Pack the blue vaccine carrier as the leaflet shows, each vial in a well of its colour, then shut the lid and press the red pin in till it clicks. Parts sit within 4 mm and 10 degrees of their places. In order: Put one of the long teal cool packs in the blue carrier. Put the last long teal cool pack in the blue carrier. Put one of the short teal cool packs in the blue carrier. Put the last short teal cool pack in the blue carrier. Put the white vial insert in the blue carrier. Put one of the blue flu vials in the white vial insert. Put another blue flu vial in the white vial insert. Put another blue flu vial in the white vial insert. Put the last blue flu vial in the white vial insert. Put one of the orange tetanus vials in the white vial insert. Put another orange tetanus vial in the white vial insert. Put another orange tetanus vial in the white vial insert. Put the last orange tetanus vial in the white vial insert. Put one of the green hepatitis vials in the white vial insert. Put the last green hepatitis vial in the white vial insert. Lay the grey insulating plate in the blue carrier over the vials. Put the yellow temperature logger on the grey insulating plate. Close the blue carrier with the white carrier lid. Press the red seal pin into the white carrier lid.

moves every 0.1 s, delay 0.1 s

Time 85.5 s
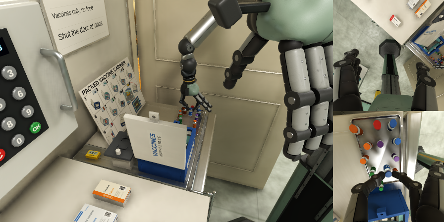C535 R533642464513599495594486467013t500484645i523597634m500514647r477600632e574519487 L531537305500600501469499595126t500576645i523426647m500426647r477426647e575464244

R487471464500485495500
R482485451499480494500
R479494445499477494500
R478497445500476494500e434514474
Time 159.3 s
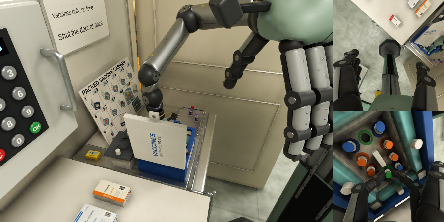C535 R499650395521596479571470436013t500484645i523597634m500514647r477596634e523537456 L531537305500600501469499595126t500576645i523426647m500426647r477426647e575463245

Rt500499500m500501500
Rt500499500i500501499
Rt500498500i500500501m500501500
Rt500498500i500501500m500502500
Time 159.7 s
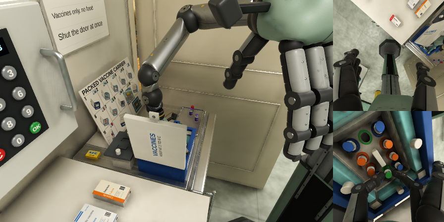C535 R499650394521596479571470436015t500483645i523597634m500516647r477596634e523537456 L531537305500600501469499595126t500576645i523426647m500426647r477426647e575463245

R501497500
R502489500i500502498r500503498
R503479503501499501500i500504497r500504497
R506470514501495501500t500497500i500504496m500503500r500504497
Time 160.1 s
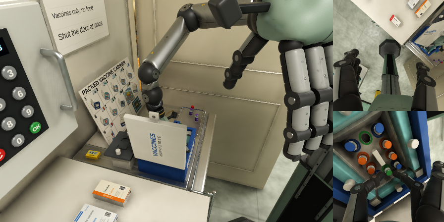C535 R499646395520596479572471437018t500481645i523598633m500517647r477598633e524536456 L531537305500600501469499595126t500576645i523426647m500426647r477426647e575463245

R511468529502491502500i500504497r500504497
R517478542503487503500
R521491551504483503500
R522498555503482503500
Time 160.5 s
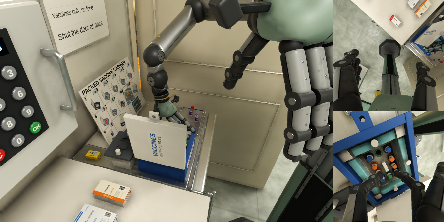C535 R505636409520597485582475448023t500479645i523602629m500520647r477602629e532530466 L531537305500600501469499595126t500576645i523426647m500426647r477426647e575463245

R521499555503482504500
R522499554503483505500
R522502553503483505500
R519515543502486504500
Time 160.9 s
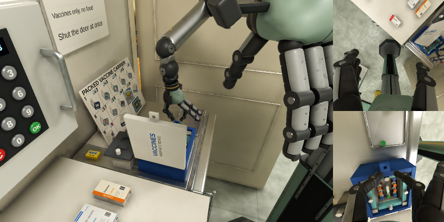C535 R514636434516598494594483471024t500478645i523602629m500520647r477602629e547526477 L531537305500600501469499595126t500576645i523426647m500426647r477426647e575463245

R515528533502490503500
R508529518501494502500
R504524505
R501512499
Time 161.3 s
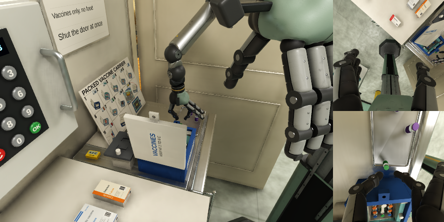C535 R519647446514599498598486484024t500478645i523602629m500520647r477602629e554525480 L531537305500600501469499595126t500576645i523426647m500426647r477426647e575463244

R501503500
hold
hold
hold
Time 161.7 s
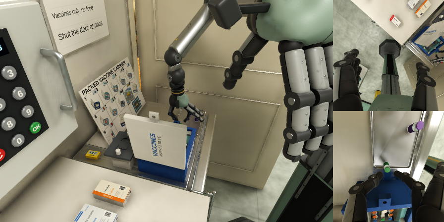C535 R519649447513599498598486484024t500478645i523602629m500520647r477602629e552526480 L531537305500600501469499595126t500576645i523426647m500426647r477426647e575463244

hold
R501499499
hold
hold
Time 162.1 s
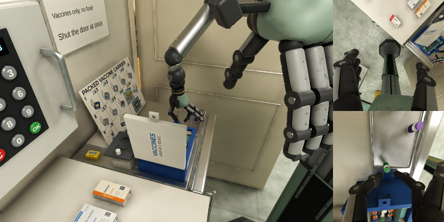C535 R519649447513599498598486484024t500478645i523602629m500520647r477602629e552526480 L531537305500600501469499595126t500576645i523426647m500426647r477426647e575463244

hold
R501505499501500499500
R501511498
R501513498e487505493
R500511499t500503500m500497500
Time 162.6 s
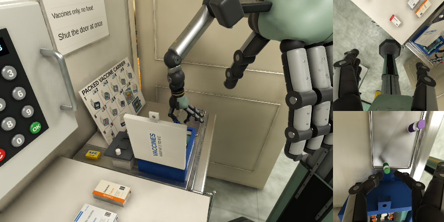C535 R519652446514599499598485484024t500478645i523602629m500520647r477602629e550528479 L532537305500600501469499595126t500576645i523426647m500426647r477426647e575463244

R500506499t500506500m500494500
R503503500
Rt500506500m500494500
Rt500506500m500494500
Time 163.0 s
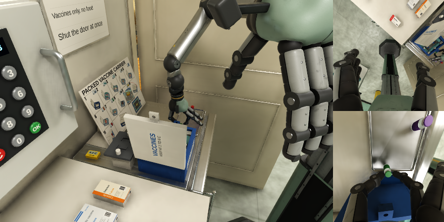C535 R519655446514599499598486484015t500482645i523602629m500516647r477602629e548529477 L531537305500600501469499595126t500576645i523426647m500426647r477426647e575463244

Rt500502499m500497499
Ri500498501m500496498r500498502
Ri500498502r500496503
Ri500496503r500496504
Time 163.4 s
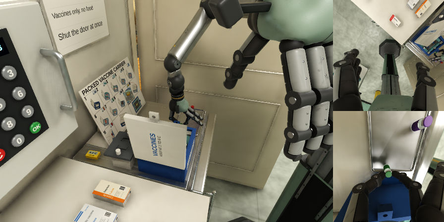C535 R519655446514599499598486484012t500484645i523602630m500514647r477602629e548529477 L531537305500600501469499595126t500576645i523426647m500426647r477426647e575463244

R501497499m500497499
R501487500
R501476500i500499501r500500499
R501463500
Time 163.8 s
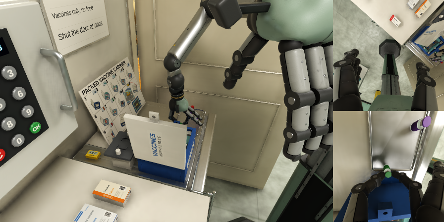C535 R519653446514599499598486484012t500484645i523598633m500514647r477599633e549528478 L531537305500600501469499595126t500576645i523426647m500426647r477426647e575463244

R500455498500499500500
R496452488500492498500
R491457476500484495500
R484472459501473492500
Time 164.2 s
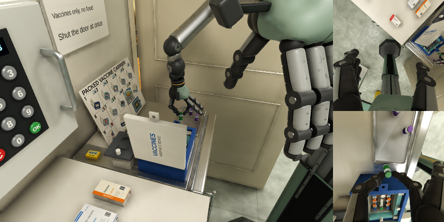C535 R518636444515599499598485489012t500484645i523597634m500514647r477595635e556523481 L532537306500600501469499595126t500576645i523426647m500426647r477426647e575463244

R478488447502465490500e429507457
R477502442503463490500e421502441
R479510446503465491500e429497433
R488524463503476494500e449500440
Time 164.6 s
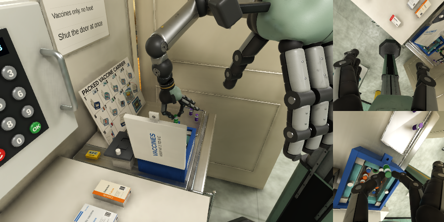C535 R509629424526596511590472534012t500484645i523597634m500514647r477595636e530525465 L531537305500600501469499595126t500576645i523426647m500426647r477426647e575464245

R495536478502486497500e468509455
R500535493501494499500e485516474
R502527499e493515485
R501514500
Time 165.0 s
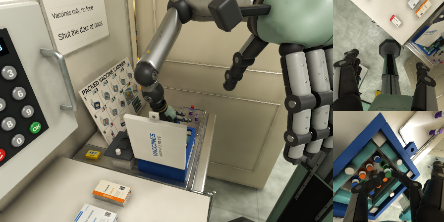C535 R505642413529593521576464554012t500484645i523597634m500514647r477595636e514528445 L531537305500600501469499595126t500576645i523426647m500426647r477426647e575463245

R501505500
hold
hold
hold
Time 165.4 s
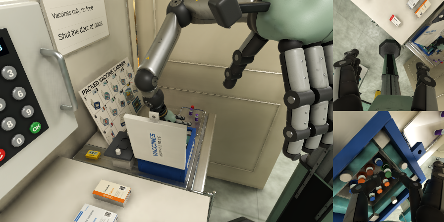C535 R505646414528594521576465554012t500484645i523597634m500514647r477595636e514530444 L531537306500600501469499595126t500576645i523426647m500426647r477426647e575463245

hold
hold
hold
hold
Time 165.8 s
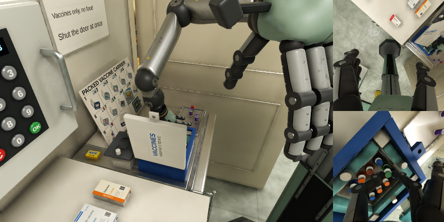C535 R505646414528594521576465554012t500484645i523597634m500514647r477595636e514530444 L531537305500600501469499595126t500576645i523426647m500426647r477426647e575463244

hold
R501501498
R501502498501500500500
R501503499
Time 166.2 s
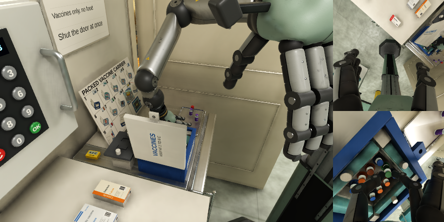C535 R505647413528594521576465554012t500484645i523597634m500514647r477595636e514530444 L531537305500600501469499595126t500576645i523426647m500426647r477426647e575463244

R501503499501500500500
hold
R500501498
R500501499
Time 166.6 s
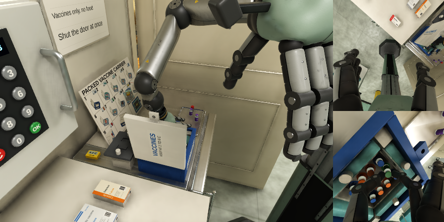C535 R505648413528593522576464554012t500484645i523597634m500514647r477595636e513531442 L531537305500600501469499595126t500576645i523426647m500426647r477426647e575463244

R501501499
R502502500499500501500
R503503500
hold
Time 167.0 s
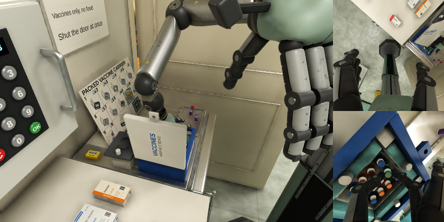C535 R504649413528594522577465554012t500484645i523597634m500514647r477595636e513532442 L531537305500600501469499595126t500576645i523426647m500426647r477426647e575463244

hold
hold
R501498499m500498499r500504497
Rt500501500m500499500r500501499
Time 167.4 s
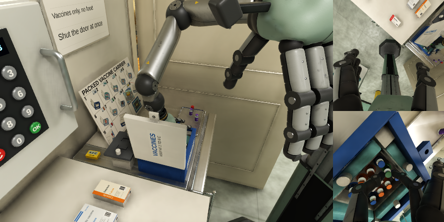C535 R505650413528594521577465554012t500484645i523597634m500514647r477595636e513532442 L531537305500600501469499595126t500576645i523426647m500426647r477426647e575463244

Rt500499500m500501500r500499500
Rr500499501
Rt500499500m500501500r500497502
Rt500498500m500501500
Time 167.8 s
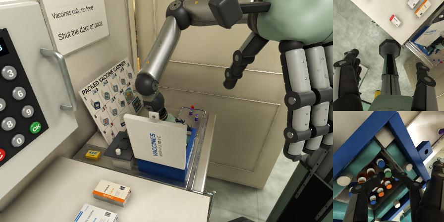C535 R505649413528594521577465554015t500483645i523597634m500515647r477596635e513532442 L531537305500600501469499595126t500576645i523426647m500426647r477426647e575463244

Rt500497500m500502500r500499501
Rt500498500i500501499m500503500
Rt500499500i500503498r500506495
Ri500504497m500501500r500507495
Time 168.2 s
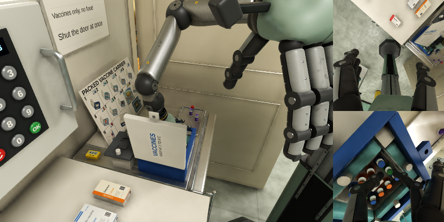C535 R505649413528594521577465554019t500480645i523598633m500517647r477595636e513532442 L531537305500600501469499595126t500576645i523426647m500426647r477426647e575463244

Ri500504497r500504496
R501498500r500504496
R501492500i500501499r500504496
R500483500m500499499
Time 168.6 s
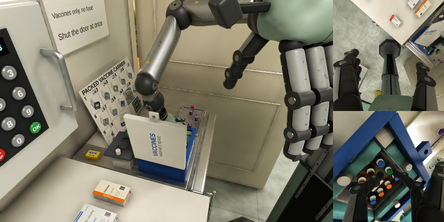C535 R505649413528594521577465554020t500480645i523602630m500518647r477599632e513532442 L531537305500600501469499595126t500576645i523426647m500426647r477426647e575463244

R489473499500504501500t500497499m500503499
R477467500499510502500t500495500i500502498m500505500
R462470500498516503500t500496500r500501500
R451479500498520503500
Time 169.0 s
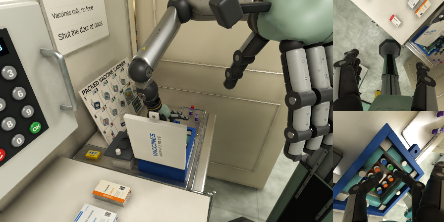C535 R497637413527595517583468546025t500478645i523601631m500521647r477602629e514527445 L531537305500600501469499595126t500576645i523426647m500426647r477426647e575463244

R447485500499521503500m500501500
R444486499499522503500
R447488499499522504500
R452492499499520504500
